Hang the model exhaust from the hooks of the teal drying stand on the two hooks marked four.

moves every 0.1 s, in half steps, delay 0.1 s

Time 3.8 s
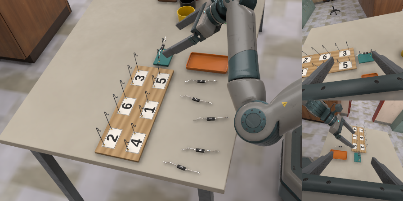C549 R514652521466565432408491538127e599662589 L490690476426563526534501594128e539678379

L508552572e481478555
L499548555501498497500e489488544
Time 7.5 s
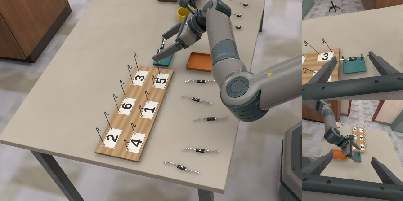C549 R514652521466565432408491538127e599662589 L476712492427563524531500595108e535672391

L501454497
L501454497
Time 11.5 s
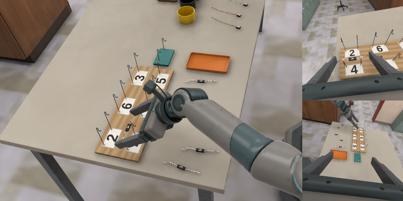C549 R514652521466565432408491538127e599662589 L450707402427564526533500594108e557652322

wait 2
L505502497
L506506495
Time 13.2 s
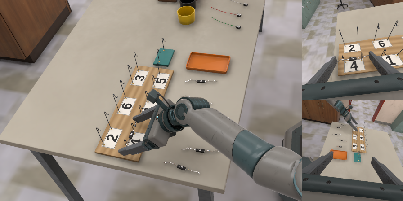C549 R514652521466565432408491538127e599662589 L451714400427564525532500595108e558655322

hold
hold
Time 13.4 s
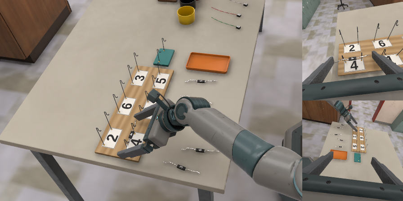C549 R514652521466565432408491538127e599662589 L451715400427564525532500595128e558655322

L503496501
L506492499
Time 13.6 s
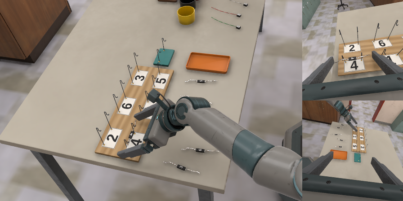C549 R514652521466565432408491538127e599662589 L451715400427564524532500595128e558655322

L512488496
L521478493
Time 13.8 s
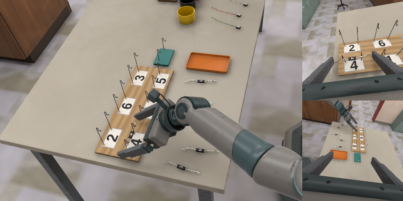C549 R514652521466565432408491538127e599662589 L451714400427564524532500595128e558655322

L529470492
L539456489
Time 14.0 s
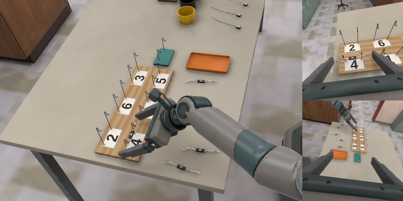C549 R514652521466565432408491538127e599662589 L453712400427564524532500595128e560654320

L547446487e520464469
L553436484
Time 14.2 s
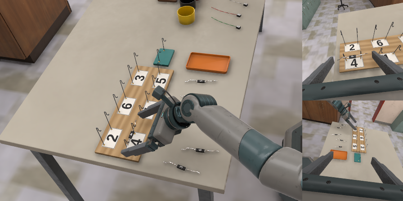C549 R514652521466565432408491538127e599662589 L457708398427564524532501595128e562651317

L554432483
L549436486
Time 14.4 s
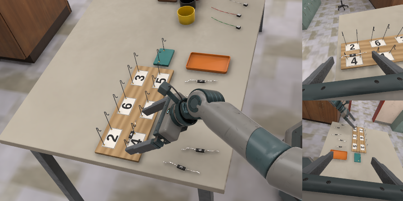C549 R514652521466565432408491538127e599662589 L460704397427563524532501595128e563649315

L539446489
L527460495
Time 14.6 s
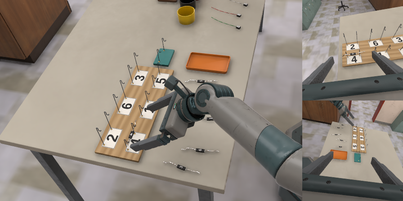C549 R514652521466565432408491538127e599662589 L466697395427563524532501595128e567645311

L519474497
L511486499
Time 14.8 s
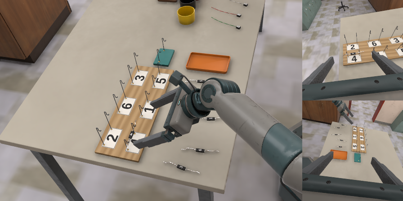C549 R514652521466565432408491538127e599662589 L468694395427564524532500595128e568643310

hold
hold
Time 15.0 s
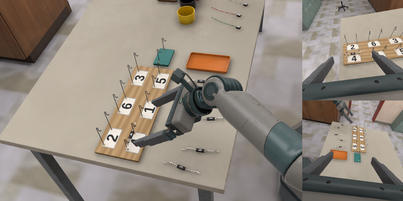C549 R514652521466565432408491538127e599662589 L468693395427564524532500595128e568643310

hold
hold
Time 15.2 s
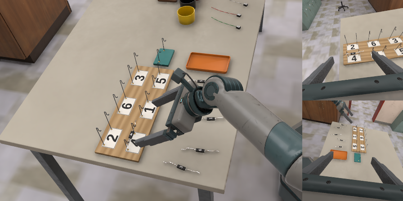C549 R514652521466565432408491538127e599662589 L469693395427564524532500595128e568643310

hold
hold
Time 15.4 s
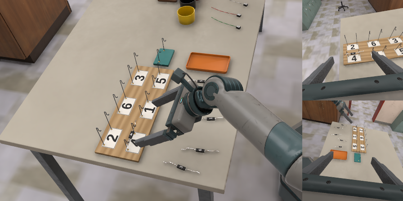C549 R514652521466565432408491538127e599662589 L468693395427564524532500595128e568643310

hold
hold
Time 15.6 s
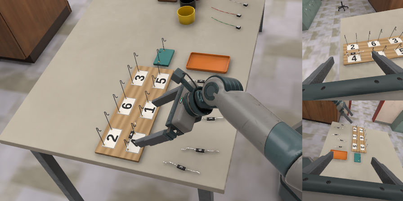C549 R514652521466565432408491538127e599662589 L468693395427564524532500595128e568643310

hold
hold
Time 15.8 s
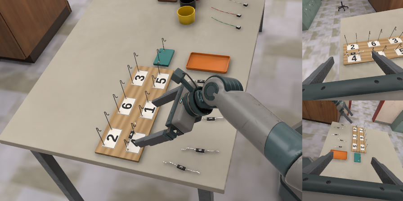C549 R514652521466565432408491538127e599662589 L468693395427564524532500595128e568643310

done
